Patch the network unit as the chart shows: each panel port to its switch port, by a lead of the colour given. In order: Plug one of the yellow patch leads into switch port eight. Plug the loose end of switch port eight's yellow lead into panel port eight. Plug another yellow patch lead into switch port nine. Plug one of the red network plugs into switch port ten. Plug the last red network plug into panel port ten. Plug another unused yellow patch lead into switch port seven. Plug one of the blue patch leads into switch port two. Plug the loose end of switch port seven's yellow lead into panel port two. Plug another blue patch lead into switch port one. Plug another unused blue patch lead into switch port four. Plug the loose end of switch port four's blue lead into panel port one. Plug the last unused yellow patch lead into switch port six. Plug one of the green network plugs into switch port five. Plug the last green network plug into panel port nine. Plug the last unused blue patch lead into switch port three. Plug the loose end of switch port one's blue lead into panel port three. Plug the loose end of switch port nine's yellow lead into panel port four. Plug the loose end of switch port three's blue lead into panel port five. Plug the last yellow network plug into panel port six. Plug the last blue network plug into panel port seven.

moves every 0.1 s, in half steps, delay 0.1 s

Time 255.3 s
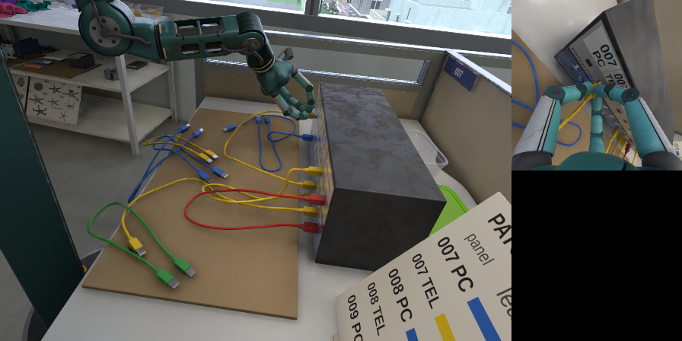C535 R535581434575565492523462410006t500486651i504502648m487508651e432535409

Rt499513493i495496497m513486490
Rt499513493m513486490
Rt499513493m514486490
Rt499513493m514486490
Rt499513493i495497497m514486490
Rt499507496i497498498m508492495
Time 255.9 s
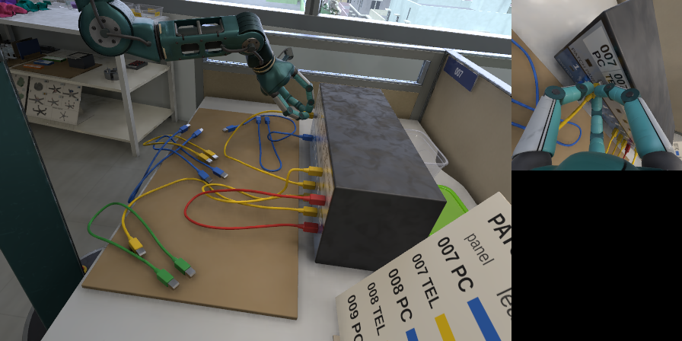C535 R535581434575565492523462410006t500486651i504502649m487508651e432535409

R503502500t500501500i499500500m501499500
R497504500500500497500t500499500i501500500m499500500
R492506501498500493500t500499500i502501500m499501500
R486508502497500490500t500500499i501501500m501500499
R482510501499502489500t500500499i501501500m500500499
